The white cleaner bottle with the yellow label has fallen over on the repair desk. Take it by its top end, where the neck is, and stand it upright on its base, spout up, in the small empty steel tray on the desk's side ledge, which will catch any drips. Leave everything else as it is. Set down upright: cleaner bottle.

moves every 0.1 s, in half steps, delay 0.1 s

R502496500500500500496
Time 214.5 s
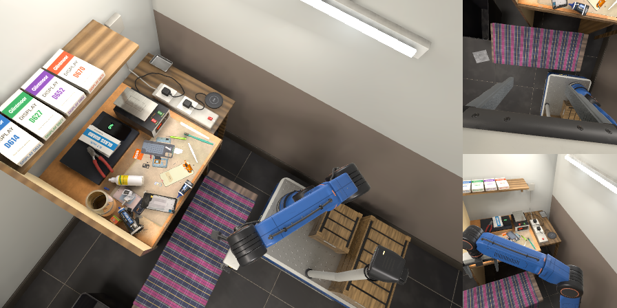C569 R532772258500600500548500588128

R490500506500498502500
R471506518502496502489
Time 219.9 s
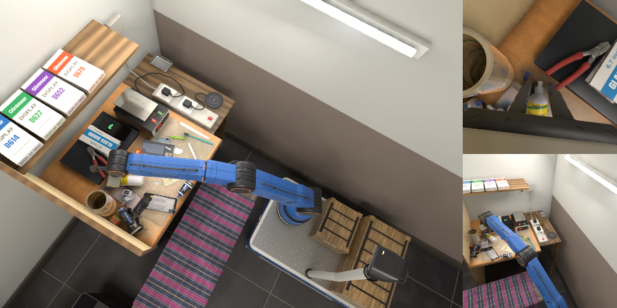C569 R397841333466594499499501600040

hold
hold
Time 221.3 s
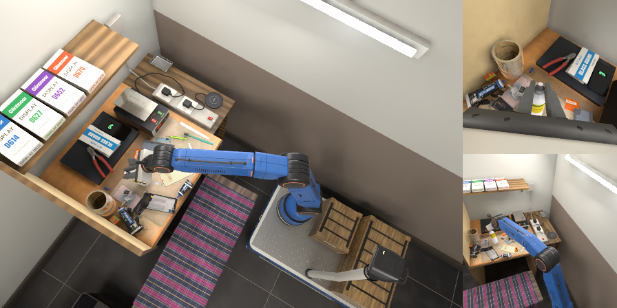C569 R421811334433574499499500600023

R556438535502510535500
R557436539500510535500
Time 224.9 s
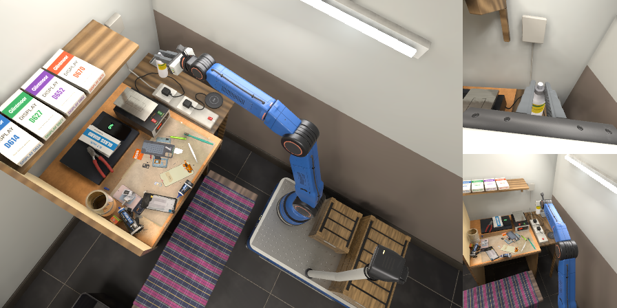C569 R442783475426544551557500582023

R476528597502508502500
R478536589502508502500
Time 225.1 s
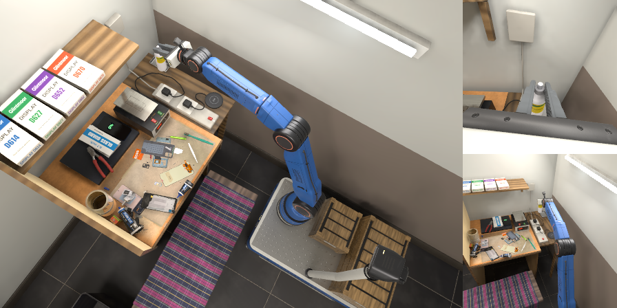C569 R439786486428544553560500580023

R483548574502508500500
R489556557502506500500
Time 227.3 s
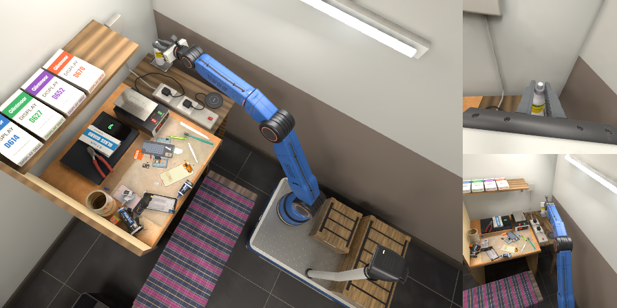C569 R435804504430543557564500577023

R500506500
R500504498
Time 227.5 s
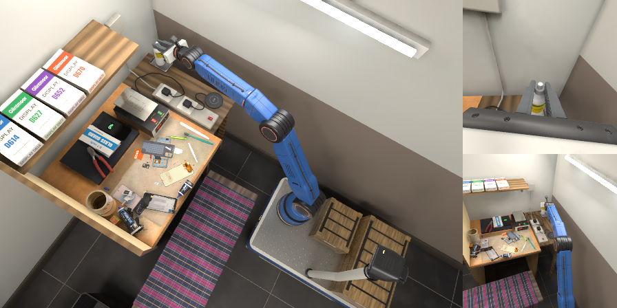C569 R435805504430543558564500577023

R500504498
R501504496
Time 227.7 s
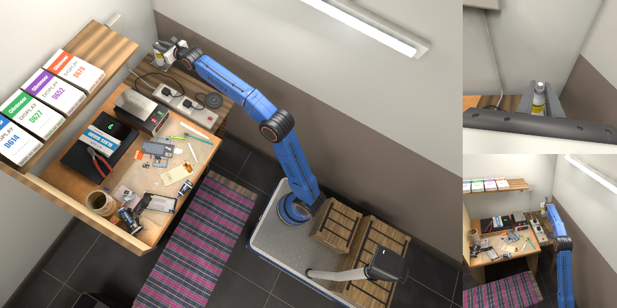C569 R435807504430543558564500577023

R501506496
R501506496
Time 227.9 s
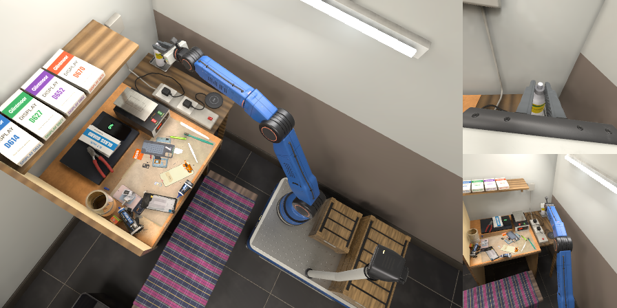C569 R435808504430543558564500577023

R500504498
R500502498
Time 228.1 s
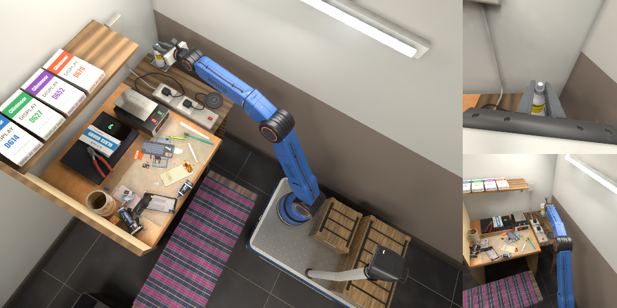C569 R435809504430543558564500577023

R500500498
R500500498
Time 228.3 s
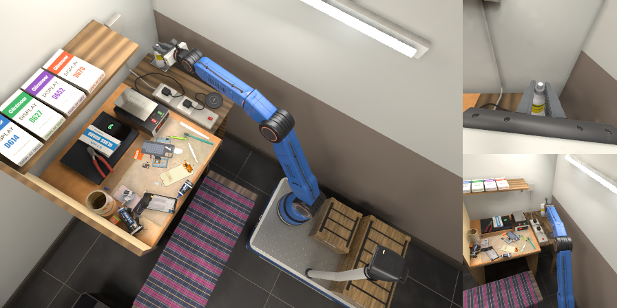C569 R435810504430543558564500577023

R500500498
R500502498
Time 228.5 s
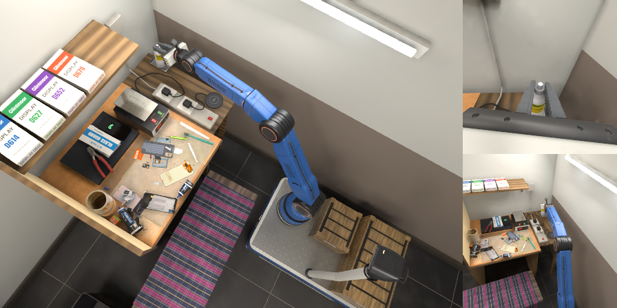C569 R435810504430543558564500577023

R501500496
R500494498
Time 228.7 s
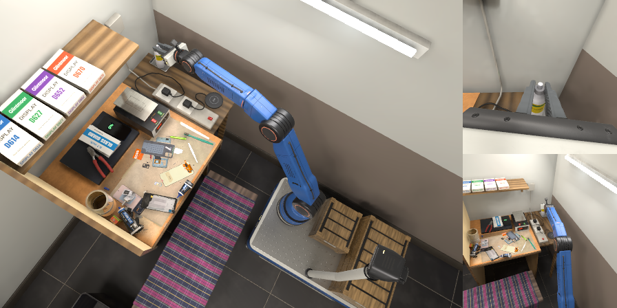C569 R435811504430542558564500577023

R500494498
hold
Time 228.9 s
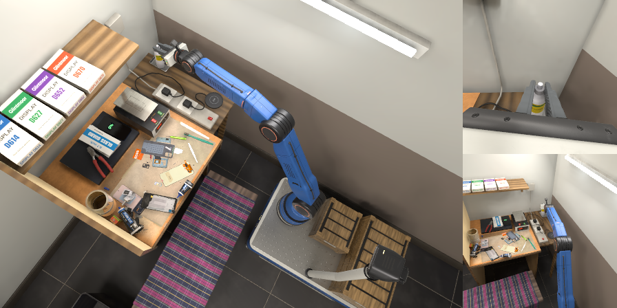C569 R435811504430543558564500577023

hold
hold
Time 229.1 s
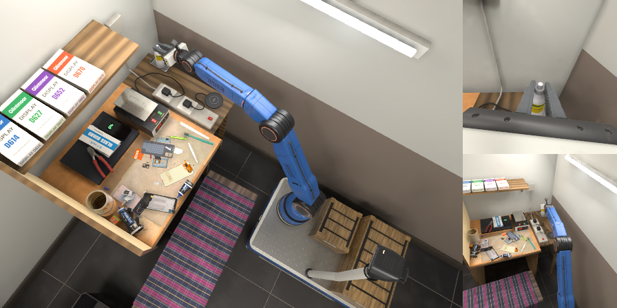C569 R435811504430543558564500577023

hold
R500494498500500500527
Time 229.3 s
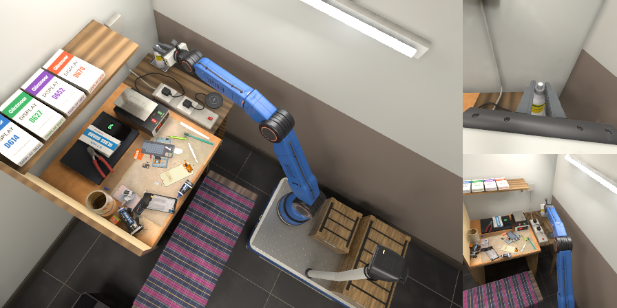C569 R435811504430543558564500577023

hold
hold
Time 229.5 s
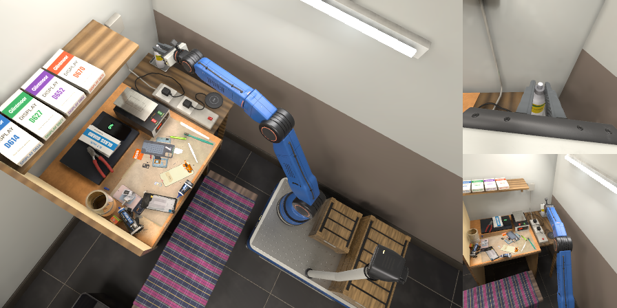C569 R435811504430543558564500577023

hold
hold
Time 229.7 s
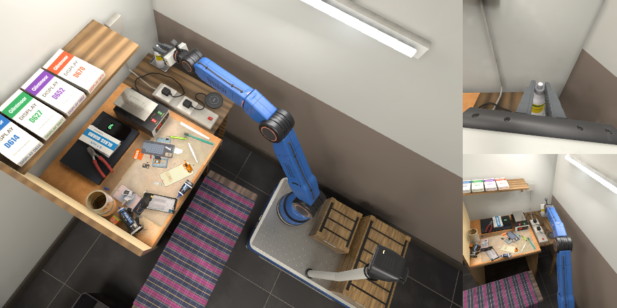C569 R435811504430543558564500577024

hold
R503494495
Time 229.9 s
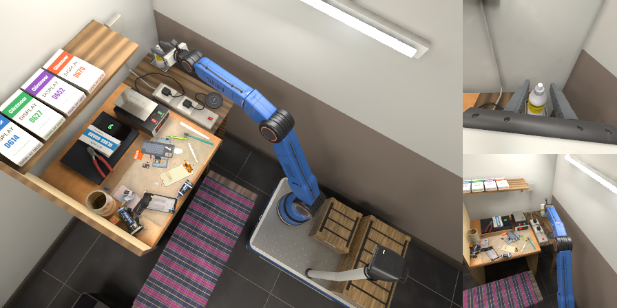C569 R435811504430543558564500577050

R516484485
R531472472
